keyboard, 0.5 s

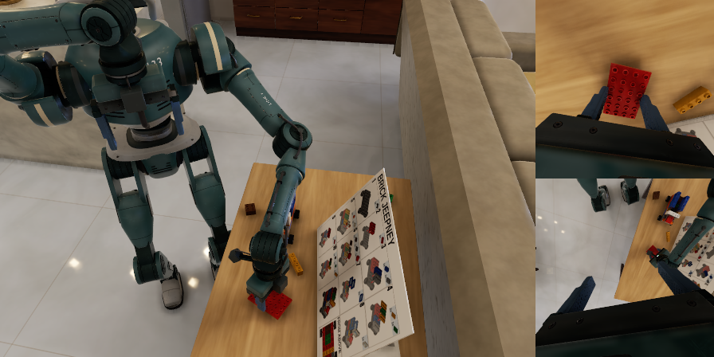R -234 424 550, 0 100 0, 95 0 32, 110. L -23 888 476, 0 100 -1, 60 1 80, 57. Base. Camera 929, -2 70 71, 100 3 0

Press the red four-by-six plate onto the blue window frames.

L> d10 r60 w71 e19 x10
